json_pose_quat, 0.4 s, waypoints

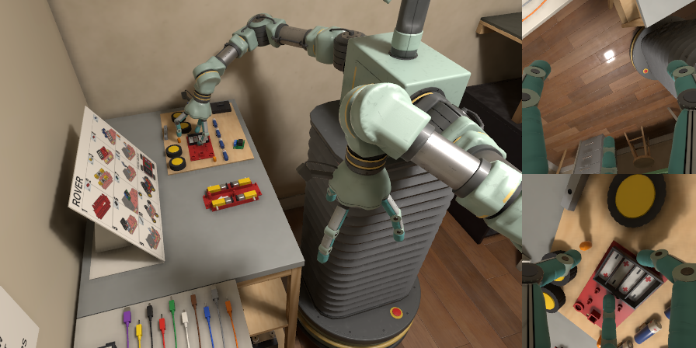R 541 -400 34, 34 -1 -94, -94 3 -34, 76, tips 0 -46 147, 40 23 146, -40 23 147. L 333 369 313, 0 0 -100, 0 -100 0, 142, tips 0 82 147, 71 -41 147, -71 -41 147. Base. Camera 596 734 825, -20 -72 -67, -96 29 -2
{"right": {"position": [0.541, -0.400, 0.034], "rotation": [0.122, -0.685, 0.708, -0.124], "gripper": 0.076, "thumb": [0.000, -0.046, 0.147], "index": [0.040, 0.023, 0.146], "middle": [-0.040, 0.023, 0.147]}, "left": {"position": [0.333, 0.369, 0.313], "rotation": [0.000, -1.000, 0.000, 0.001], "gripper": 0.142, "thumb": [0.000, 0.082, 0.147], "index": [0.071, -0.041, 0.147], "middle": [-0.071, -0.041, 0.147]}, "base": [0.000, 0.000, 0.000]}

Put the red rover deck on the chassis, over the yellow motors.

{"right": {"position": [0.541, -0.401, 0.029], "rotation": [0.122, -0.684, 0.708, -0.125], "gripper": 0.068, "thumb": [0.000, -0.042, 0.147], "index": [0.036, 0.021, 0.146], "middle": [-0.036, 0.021, 0.146]}, "left": {"position": [0.332, 0.369, 0.313]}}
